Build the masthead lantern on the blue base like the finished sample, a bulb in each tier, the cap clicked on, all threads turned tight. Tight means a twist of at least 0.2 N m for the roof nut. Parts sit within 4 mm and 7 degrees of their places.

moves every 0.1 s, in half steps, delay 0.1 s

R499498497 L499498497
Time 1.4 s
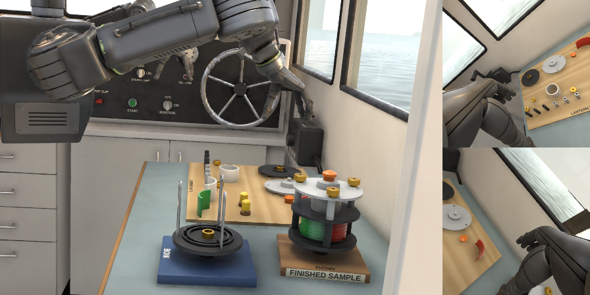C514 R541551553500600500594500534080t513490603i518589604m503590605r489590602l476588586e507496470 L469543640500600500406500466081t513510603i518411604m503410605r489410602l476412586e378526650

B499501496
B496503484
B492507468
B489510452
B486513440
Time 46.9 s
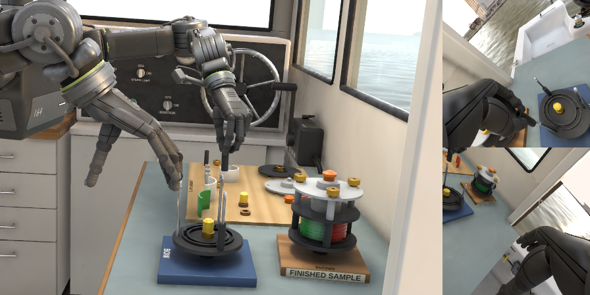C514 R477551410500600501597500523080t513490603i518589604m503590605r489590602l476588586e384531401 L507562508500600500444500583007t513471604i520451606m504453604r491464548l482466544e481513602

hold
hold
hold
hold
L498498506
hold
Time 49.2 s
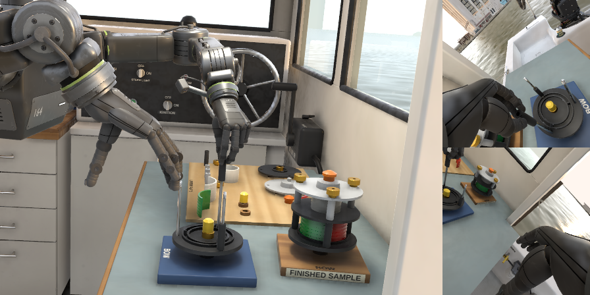C514 R477551410500600501597500523080t513490603i518589604m503590605r489590602l476588586e384531401 L507567509499600497461502592007t512471604i521452606m506452605r491464548l482466544e481519604

hold
hold
hold
L499498502500498500500
hold
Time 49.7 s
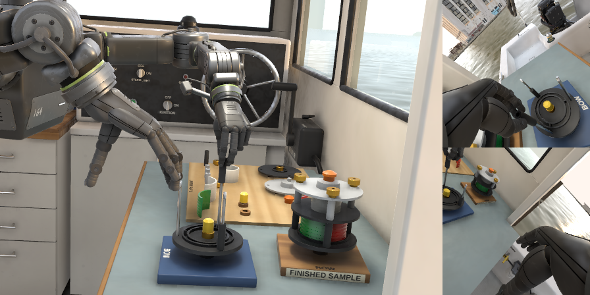C514 R477551410500600501597500523080t513490603i518589604m503590605r489590602l476588586e384531401 L507568508499600497470503595007t512472604i520452605m505452605r491464548l482466544e481521604

hold
L497496503
hold
hold
Lt502495499i499504499m500501500
Lr500501501
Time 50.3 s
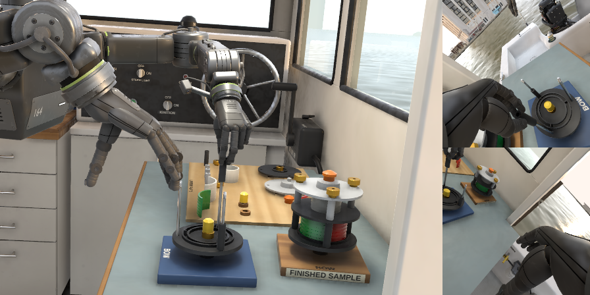C514 R477551410500600501597500523080t513490603i518589604m503590605r489590602l476588586e384531401 L507568508499600496469503595007t512472604i520452605m505452605r491464548l482466544e481520604

L497498501500498500500l501500501
L497498501500492500500
L498500499500486500500
L497502501500482500500
L497504501498480499500
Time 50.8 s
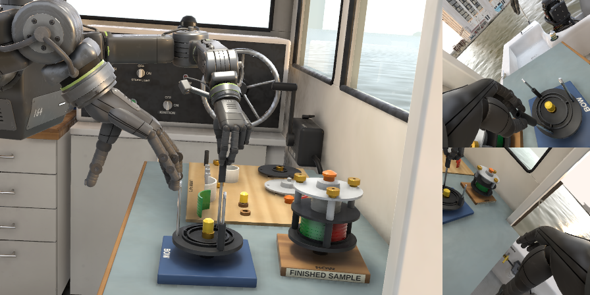C514 R477551410500600501597500523080t513490603i518589604m503590605r489590602l476588586e384531401 L507568508499600497465503594008t512472605i520452606m506452605r492465549l482466545e481520604

L497504503498480499500
L498504504500478500500
L498504506500478500500
L498502504500482500500
L497502503
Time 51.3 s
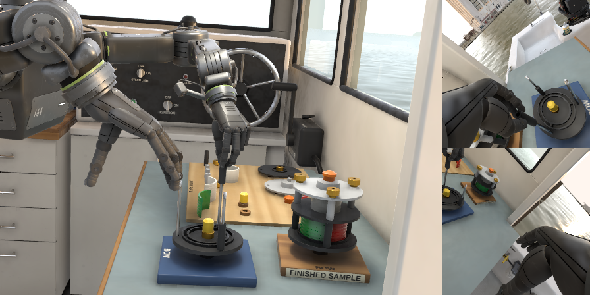C514 R477551410500600501597500523080t513490603i518589604m503590605r489590602l476588586e384531401 L507569508500600496452503588008t512472605i520452606m506452605r492465549l482466545e481519604

hold
L497500503500496500500
hold
hold
hold
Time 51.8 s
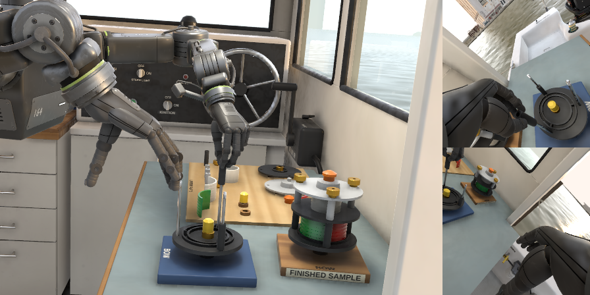C514 R477551410500600501597500523080t513490603i518589604m503590605r489590602l476588586e384531401 L507569508500600496449503586008t512472605i520452606m506452605r492465549l482466545e481519604

hold
L499526502
L499554502e503522493
L498582504
L498594504
L497594503
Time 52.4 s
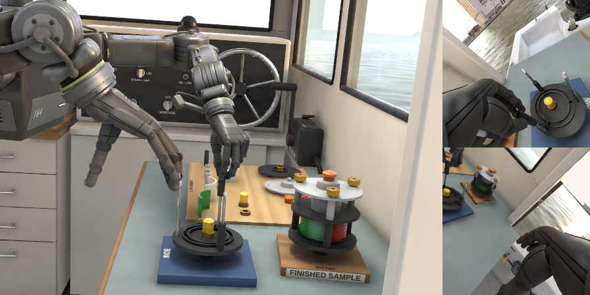C514 R477551410500600501597500523080t513490603i518589604m503590605r489590602l476588586e384531401 L507579508500600496449503586008t512472605i520452606m506452605r492465549l482466545e482524604

L497584503
L497566503
L498546504
L499526502
hold
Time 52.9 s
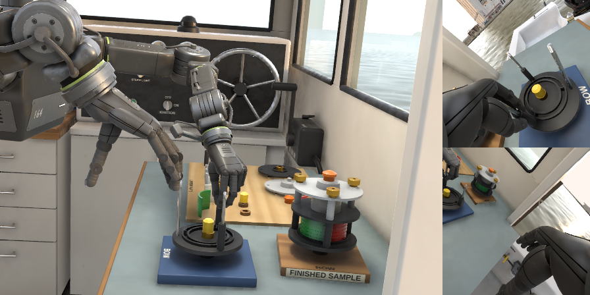C514 R477551410500600501597500523080t513490603i518589604m503590605r489590602l476588586e384531401 L507591508500600496449503586008t512472605i520452606m506452605r492465549l482466545e482531603

hold
hold
hold
Lt502496499i499504499
Lt501499500i500501500m500501500
Lt500501500i500499500m500499500
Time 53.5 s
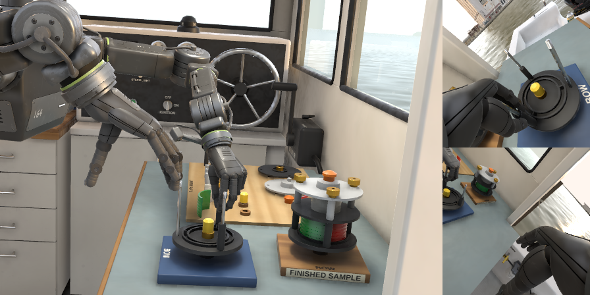C514 R477551410500600501597500523080t513490603i518589604m503590605r489590602l476588586e384531401 L507592508500600496449503586008t513472605i520452606m506452605r492465549l482466545e482532602

Lt500501500i500499500m500498500
Lt500502500i500498500m500497500
Lt500503500i500498500m500497500
Lt500504500i500494500m500495500r500500501l500500501
Lt500502500r500501502l500501502
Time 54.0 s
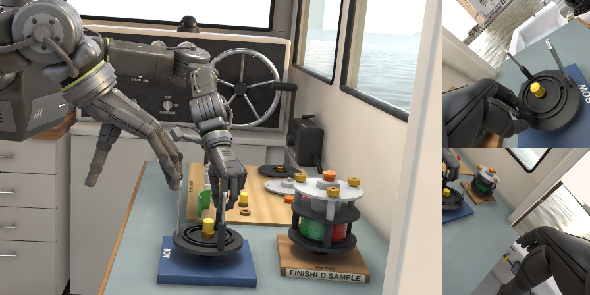C514 R477551410500600501597500523080t513490603i518589604m503590605r489590602l476588586e384531401 L507592508500600496449503586013t513475605i521449606m506449605r492465549l482466545e482532602

Lr500502503l500502502
Li499499500r500502503l500501503
L497496503l501501502
L497474503r500500502
L497446503l500500501
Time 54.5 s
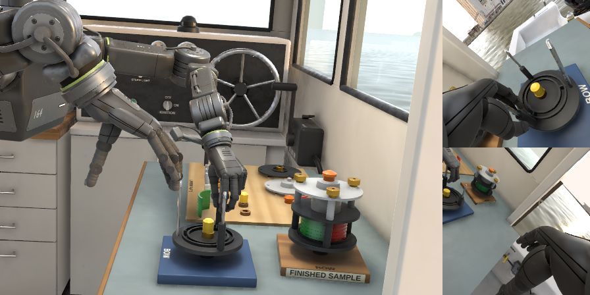C514 R477551410500600501597500523080t513490603i518589604m503590605r489590602l476588586e384531401 L507592508500600496449503586019t512477605i520445606m506445605r492467553l482468548e482531603

L499416502e503448503
L498394504r500499501
L499388508500498500500l500500501
L500392520500496500500t500501500i500499500m500498500r500499501
L508408553500490500500
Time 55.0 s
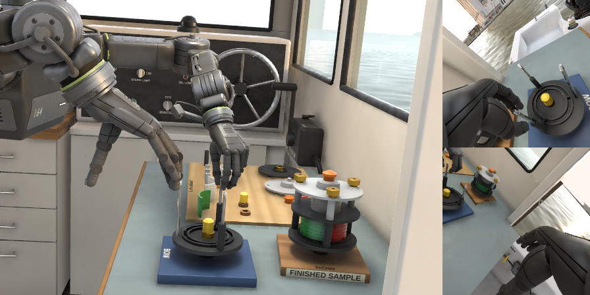C514 R477551410500600501597500523080t513490603i518589604m503590605r489590602l476588586e384531401 L507578509500600496448503586019t512477605i520445606m506445605r492466555l482468549e482523604

L515428589500486500500
L521452621500480500500e457474593
L522472639502478501500
L522488650502476501500
L520500654502474501500
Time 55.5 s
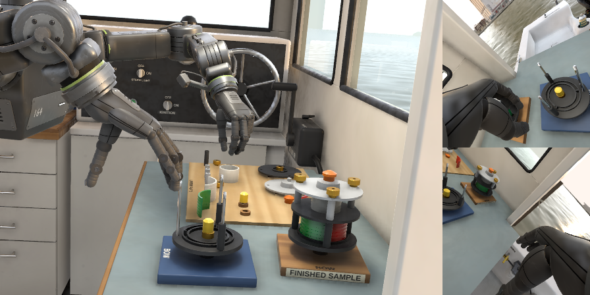C514 R477551410500600501597500523080t513490603i518589604m503590605r489590602l476588586e384531401 L510564524501600496441503580021t512478605i520444606m506443605r492466555l482468550e476517617

L518508655502472501500
L515512656502472501500
L511516656502470501500e415514588
L509518655502470501500e412510580
L504522656502470501500
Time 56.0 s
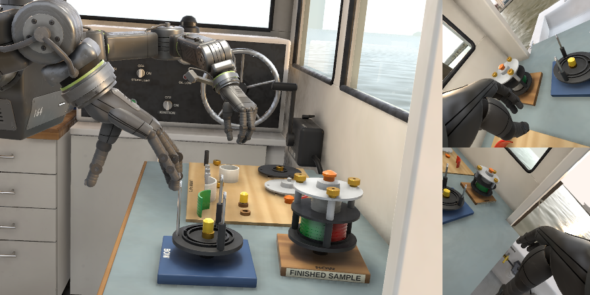C514 R477551410500600501597500523080t513490603i518589604m503590605r489590602l476588586e384530401 L514566555501600497426503567022t512478605i520444606m506443605r492466555l482468550e458519640

L501522654502468501500
L497524653502468501500
L494526654502468501500
L491528652502468501500
L488530653502468501500
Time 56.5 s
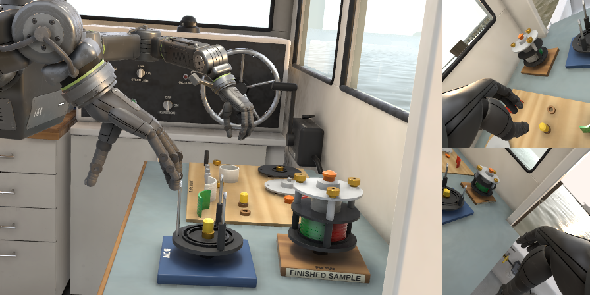C514 R477551410500600501597500523080t513490603i518589604m503590605r489590602l476588586e384531401 L514570584501600497414502551022t512478605i520444606m506443605r492466555l482468550e440523652

L484530652502468501500
L482532653502468501500
L478534651502468501500
L476534650503468499500
L472536649502468501500
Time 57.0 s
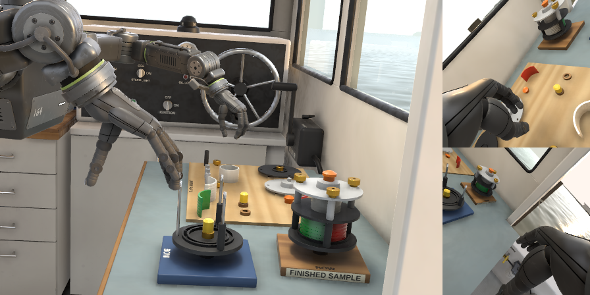C514 R477551410500600501597500523080t513490603i518589604m503590605r489590602l476588586e384531401 L512576610501600498406502534022t512478605i520444606m506443605r492466555l482468550e426525657

L469536647502470501500
L466536648504470502500e433508505
L462536647502470501500e438510502
L461538646502472501500e445512501
L457540645502472501500
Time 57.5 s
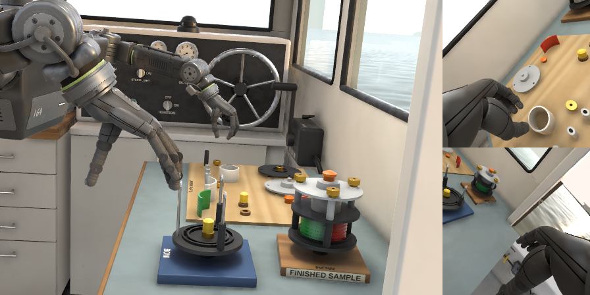C514 R477551410500600500597500523080t513490603i518589604m503590605r489590602l476588586e385531401 L507583638501600499401501515022t512478605i520444606m506443605r492466555l482468550e412527659

L454544641502474501500
L454544635502476501500
L458542615502480501500
L466536592502484501500
L477524560
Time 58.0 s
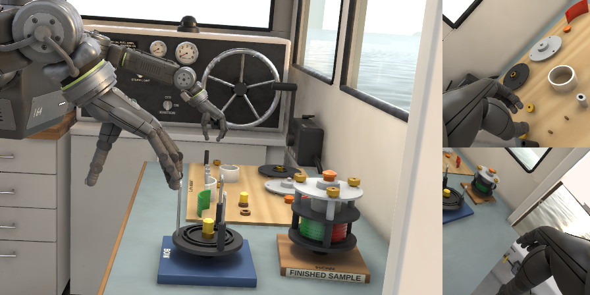C514 R477551410500600500597500523080t513490603i518589604m503590605r489590602l476588586e385530401 L499591663500600499400500498022t512478605i520444606m506443605r492466555l482468550e404528659

hold
hold
hold
hold
L498500499
L498502499
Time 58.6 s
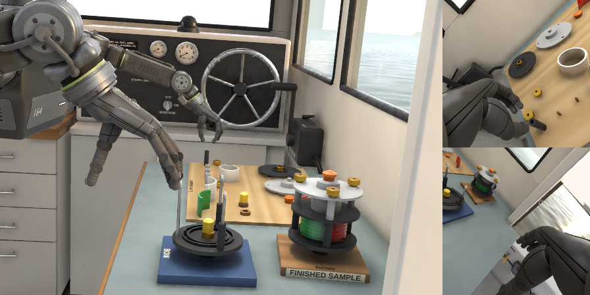C514 R477551410500600500597500523080t513490603i518589604m503590605r489590602l476588586e385530401 L496594671500600500400500494022t512478605i520444606m506443605r492466555l482468550e404528659

L496516498
L494532498
L494542498
L494544498t500496500i500505500m500503500
L496540498t500493500i500507500m500505500
